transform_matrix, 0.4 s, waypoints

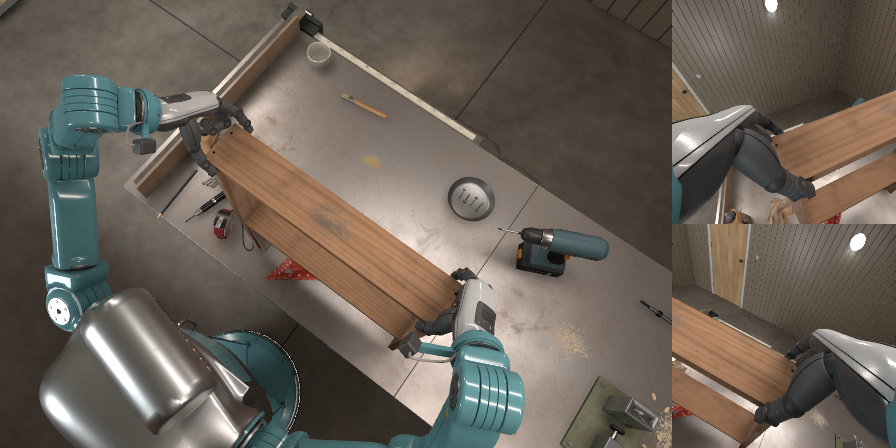R 446 -313 573, 0 35 -94, 100 1 0, 55, tips 17 -2 124, 16 93 125, 7 45 62. L 445 108 572, 1 -50 -87, -100 -1 0, 55, tips 19 2 124, 17 -92 126, 6 -45 63. Camera 256 -249 1331, 24 17 -96, 60 -80 1
right matrix: -0.007 1.000 -0.001 0.446 0.938 0.007 0.346 -0.313 0.346 0.002 -0.938 0.573; gripper: 0.055; thumb: 0.017 -0.002 0.124; index: 0.016 0.093 0.125; middle: 0.007 0.045 0.062
left matrix: 0.002 -1.000 0.007 0.445 -0.865 -0.005 -0.501 0.108 0.501 -0.005 -0.865 0.572; gripper: 0.055; thumb: 0.019 0.002 0.124; index: 0.017 -0.092 0.126; middle: 0.006 -0.045 0.063

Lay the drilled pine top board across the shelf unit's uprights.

right matrix: -0.008 1.000 -0.002 0.446 0.938 0.008 0.346 -0.312 0.346 0.001 -0.938 0.572; gripper: 0.063; thumb: 0.015 -0.006 0.124; index: 0.015 0.100 0.125; middle: 0.007 0.044 0.071
left matrix: 0.003 -1.000 0.005 0.446 -0.865 -0.005 -0.501 0.108 0.501 -0.003 -0.865 0.571; gripper: 0.063; thumb: 0.016 0.006 0.125; index: 0.016 -0.099 0.126; middle: 0.006 -0.043 0.073
